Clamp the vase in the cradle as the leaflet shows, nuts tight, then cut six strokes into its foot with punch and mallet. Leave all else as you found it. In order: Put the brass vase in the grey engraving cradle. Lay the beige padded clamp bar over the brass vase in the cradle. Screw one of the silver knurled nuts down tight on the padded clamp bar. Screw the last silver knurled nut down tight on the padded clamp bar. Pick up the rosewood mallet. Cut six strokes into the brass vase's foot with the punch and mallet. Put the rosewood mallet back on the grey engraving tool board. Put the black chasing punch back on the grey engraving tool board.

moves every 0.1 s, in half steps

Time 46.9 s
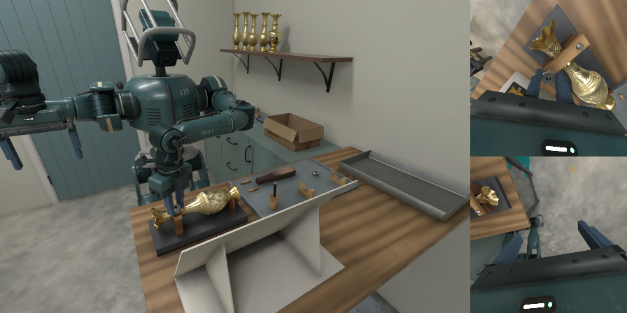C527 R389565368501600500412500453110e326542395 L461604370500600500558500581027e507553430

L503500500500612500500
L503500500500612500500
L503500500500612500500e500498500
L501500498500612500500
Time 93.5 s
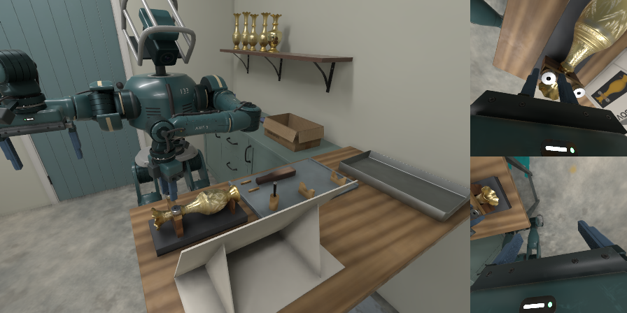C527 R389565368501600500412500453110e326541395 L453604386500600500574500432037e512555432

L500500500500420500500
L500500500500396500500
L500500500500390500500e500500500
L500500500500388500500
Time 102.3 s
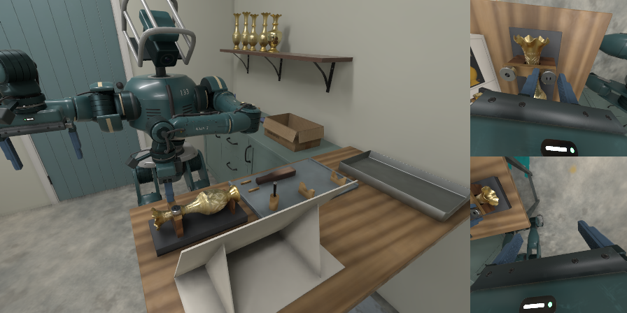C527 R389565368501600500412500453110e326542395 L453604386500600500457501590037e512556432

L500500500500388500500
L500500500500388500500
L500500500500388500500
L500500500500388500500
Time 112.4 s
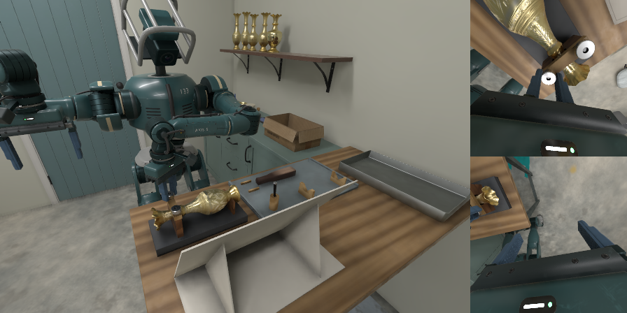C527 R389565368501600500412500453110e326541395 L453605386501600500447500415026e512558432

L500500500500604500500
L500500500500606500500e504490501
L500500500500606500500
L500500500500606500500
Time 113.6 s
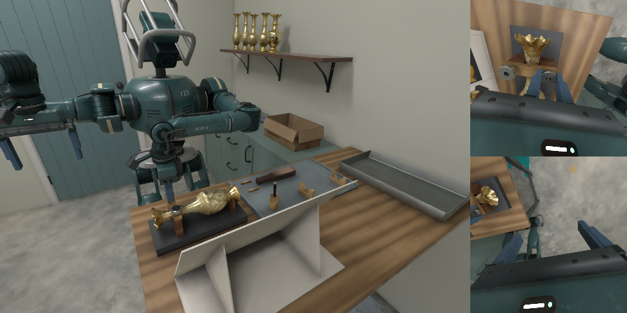C527 R389565368501600500412500453110e326543394 L453605386501600500470500595026e512555432

L502502501500604500500
L500502500500606500500
L500502500500604500500
L500500500500584500500
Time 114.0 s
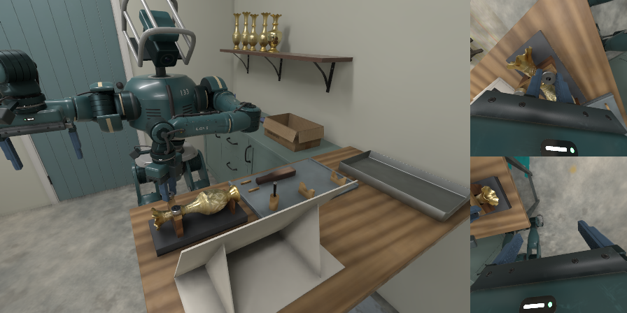C527 R389565368501600500412500453110e326542395 L453605386500600500543500590026e512555432

L502500501500560500500
L502500501500546500500
L500500500500544500500
L500500500500542500500
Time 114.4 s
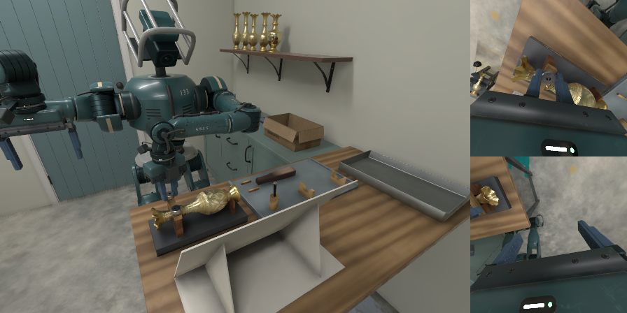C527 R389565368501600500412500453110e326542395 L453605386500600500568500573026e512556432

L500500500500542500500
L500500500500542500500
L500500500500542500500
L500500500500534500500
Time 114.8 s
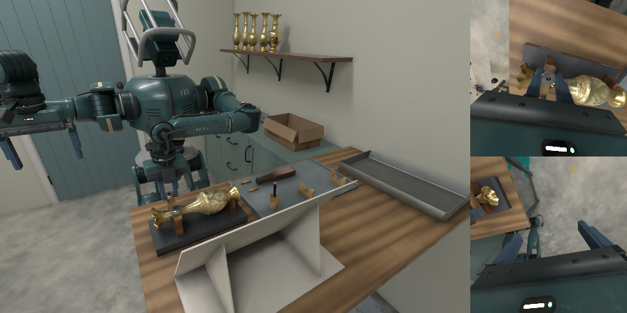C527 R389565368501600500412500453110e326542395 L453605386500600500588500547026e512556432

L500500500500496500500
hold
hold
hold
hold
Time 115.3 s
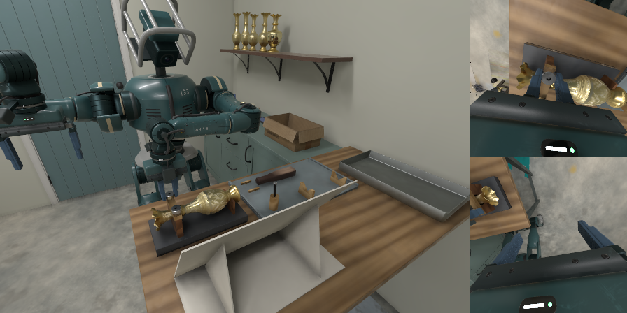C527 R389565368501600500412500453110e326542395 L453605386500600500586500551026e512556432

L500500500500512500500
L500500500500526500500
L500500500500536500500
L500500500500540500500
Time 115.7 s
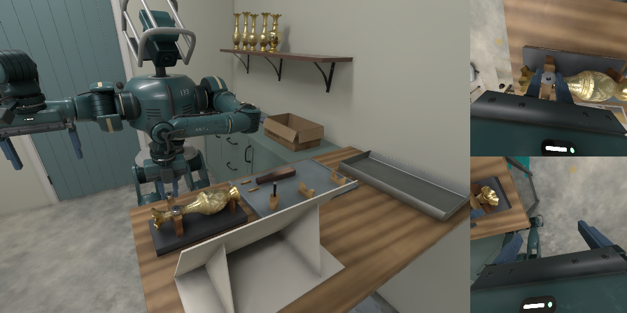C527 R389565368501600500412500453110e326542395 L453605386500600500594500535026e512556432

L500500500500540500500
L500500500500540500500
L500500500500540500500
L500500500500540500500
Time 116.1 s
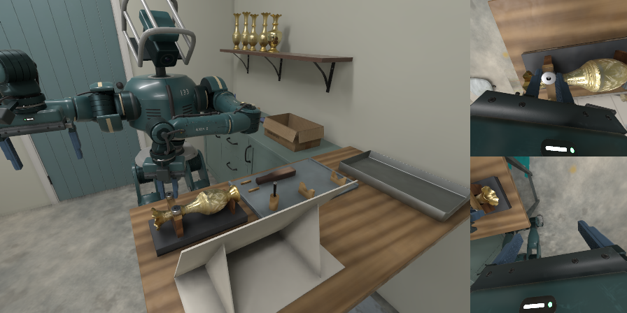C527 R389565368501600500412500453110e326542395 L453605386500600500600500509027e512557432

L500500500500540500500
L500500500500536500500
L500500500500522500500
hold
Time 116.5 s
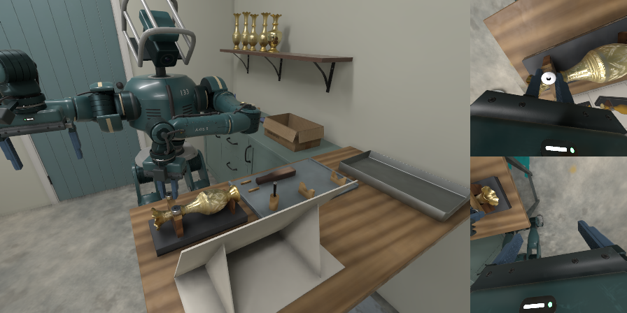C527 R389565368501600500412500453110e326542395 L453605386500600500599500489027e512557432

L500500500500502500500
hold
L500500500500502500515
hold
L500500500500500500500
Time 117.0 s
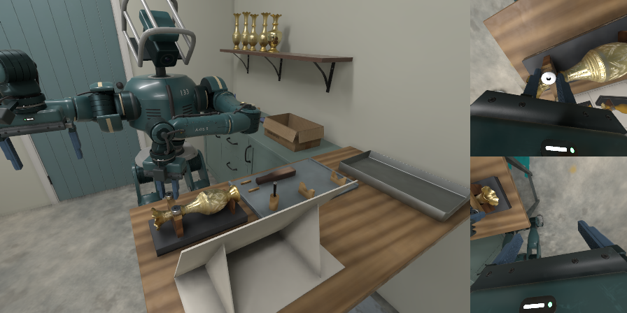C527 R389565368501600500412500453110e326542395 L453605386500600500599500488032e512557432

hold
hold
hold
L500476500e503480500
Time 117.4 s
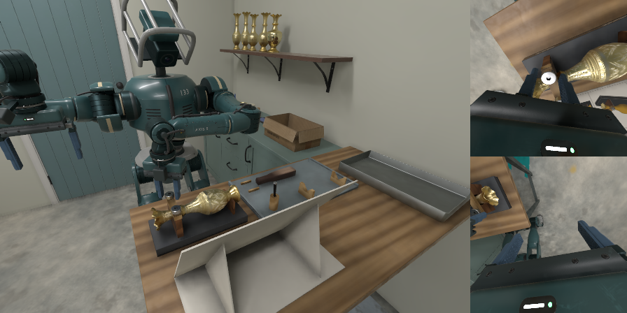C527 R389565368501600500412500453110e326542395 L453605386500600500599500488042e512557432

L500452500
L500434500
L500430500
L500436500
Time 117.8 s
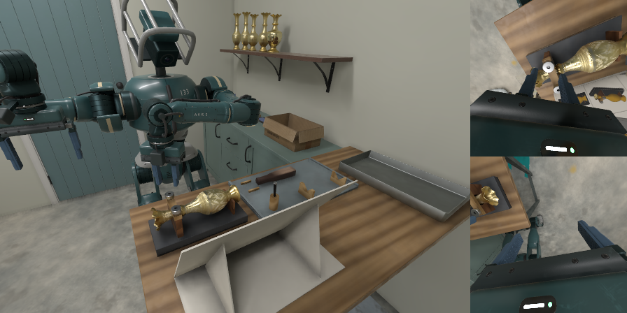C527 R389565368501600500412500453110e326542395 L453591386500600500599500488042e512550431

L499452502
L500474500
hold
hold
hold
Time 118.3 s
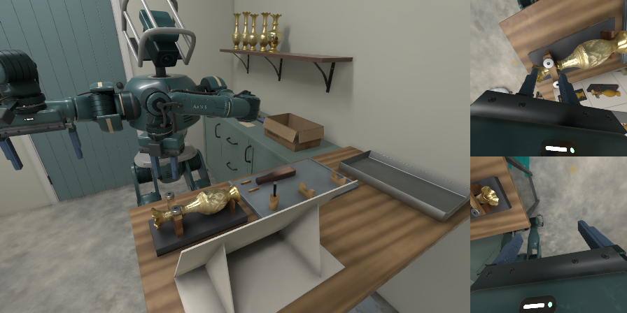C527 R389565368501600500412500453110e326542395 L453586386500600500599500488042e511546431

B500501501
B501506505
B502512510
B503519516
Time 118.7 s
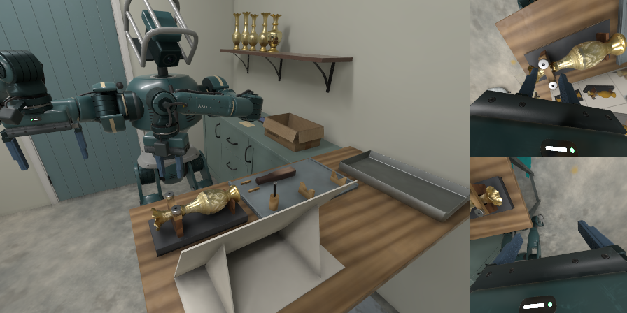C527 R394565369501600500412501452110e329542394 L457586388500600500599500490042e514546433

B503524521
B504529525
B504533527
B504535529
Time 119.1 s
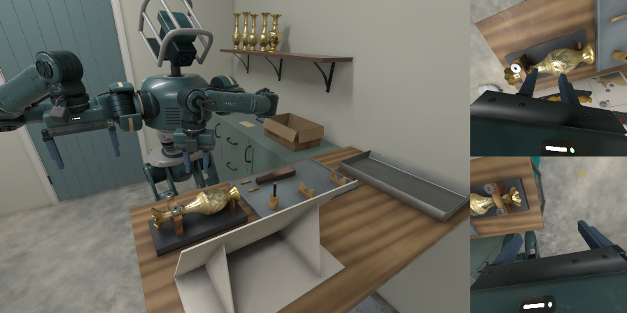C527 R415565372501600500416500445110e347542392 L477586395500600500600500497042e528546444

B504536531
B505536531
B505535529
B504532527
